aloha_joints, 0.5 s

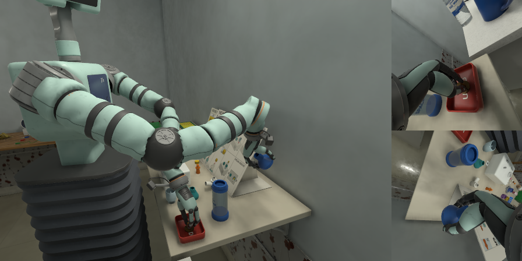R joints 55 32 -37 69 94 -94 -103, 603 -159 1093, 74 10 -67, -63 45 -63, 47, tips 13 9 105, 18 68 105, 3 69 106. L joints 70 -7 -99 67 -156 48 -131, 334 -223 937, 0 0 -100, -59 81 0, 4, tips 13 -30 104, 18 -47 105, 3 -46 105. Torso joints 442. Base. Camera 311 -740 1403, 11 95 -30, 99 -13 -4
[1.220, -0.119, -1.724, 1.167, -2.725, 0.832, -2.278, 0.05, 0.013, -0.030, 0.104, 0.018, -0.047, 0.105, 0.003, -0.046, 0.105, 0.959, 0.558, -0.647, 1.201, 1.649, -1.641, -1.806, 0.58, 0.013, 0.009, 0.105, 0.018, 0.068, 0.105, 0.003, 0.069, 0.106, 0.442, 0.000, 0.000, 0.000]

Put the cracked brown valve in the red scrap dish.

[1.221, -0.119, -1.724, 1.168, -2.726, 0.832, -2.277, 0.12, 0.013, -0.026, 0.104, 0.018, -0.050, 0.105, 0.003, -0.049, 0.105, 0.959, 0.558, -0.647, 1.201, 1.649, -1.641, -1.805, 0.40, 0.015, 0.032, 0.101, 0.017, 0.054, 0.103, 0.003, 0.060, 0.104, 0.442, 0.000, 0.000, 0.000]
